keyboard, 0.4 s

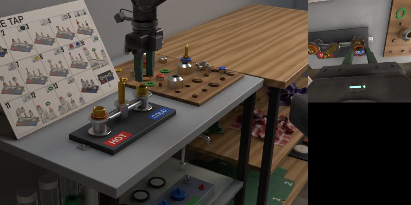R -20 432 1182, 0 100 0, 56 0 83, 39. Base. Camera 546, 1 40 92, 100 -1 0

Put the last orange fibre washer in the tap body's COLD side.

> a5 f7 s5 x6
